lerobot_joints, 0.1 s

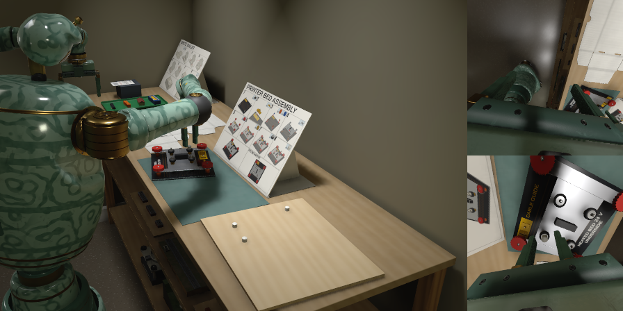R joints 99 12 -91 59 -124 105 -62, 618 -86 80, 0 1 -100, -97 24 0, 36. L joints 142 55 -118 108 148 -109 135, 463 286 239, 0 0 -100, 78 -62 0, 110. Torso joints 260. Base. Camera -618 -1026 720, 78 47 -41, 52 -85 1
{"right_j1.pos": 98.6, "right_j2.pos": 12.0, "right_j3.pos": -91.0, "right_j4.pos": 58.9, "right_j5.pos": -124.4, "right_j6.pos": 105.4, "right_j7.pos": -62.3, "right_grip.pos": 33, "left_j1.pos": 142.3, "left_j2.pos": 54.5, "left_j3.pos": -118.3, "left_j4.pos": 108.4, "left_j5.pos": 148.5, "left_j6.pos": -108.9, "left_j7.pos": 134.6, "left_grip.pos": 100, "t1.pos": 259.5, "forward.pos": 0.0, "left.pos": 0.0, "turn_left.pos": 0.0}

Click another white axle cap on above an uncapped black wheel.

{"right_j1.pos": 99.1, "right_j2.pos": 21.5, "right_j3.pos": -90.0, "right_j4.pos": 73.1, "right_j5.pos": -125.4, "right_j6.pos": 107.2, "right_j7.pos": -58.5, "right_grip.pos": 33, "left_j1.pos": 142.9, "left_j2.pos": 54.5, "left_j3.pos": -118.3, "left_j4.pos": 108.3, "left_j5.pos": 149.0, "left_j6.pos": -109.3, "left_j7.pos": 134.8, "left_grip.pos": 100, "t1.pos": 256.7, "forward.pos": 0.0, "left.pos": 0.2, "turn_left.pos": 0.0}
